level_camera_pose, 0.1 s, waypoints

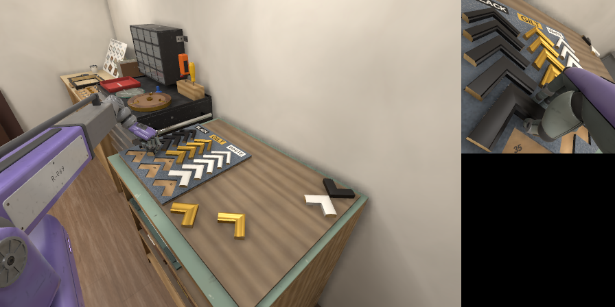R -342 547 829, -1 100 -1, 100 1 -4, 25, tips 16 28 124, 22 68 124, 4 68 125, -8 32 78, -19 33 70. Base. Camera 590, 0 57 82, 100 -1 0
R415637457499600499600501496025t500500500i500500500m500500500r500500500l500500500 B500500500

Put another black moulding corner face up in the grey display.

R415638457499600499600501496011t500511496i500493500m500493498 B500499500
